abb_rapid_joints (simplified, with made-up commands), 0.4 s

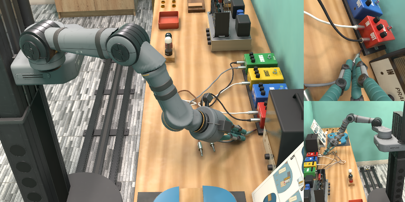R joints 74 -51 75 80 -64 -48 134, 686 -192 19, 67 41 -61, 53 31 79, 9. Torso joints 797. Base. Camera 497 -1173 884, -7 80 -59, 100 4 -6
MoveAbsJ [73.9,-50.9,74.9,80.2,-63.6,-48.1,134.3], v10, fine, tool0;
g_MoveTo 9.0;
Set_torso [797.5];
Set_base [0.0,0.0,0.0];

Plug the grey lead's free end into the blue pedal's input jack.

MoveAbsJ [79.3,-56.4,64.9,88.6,-64.8,-47.1,136.5], v150, fine, tool0;
g_MoveTo 0.0;
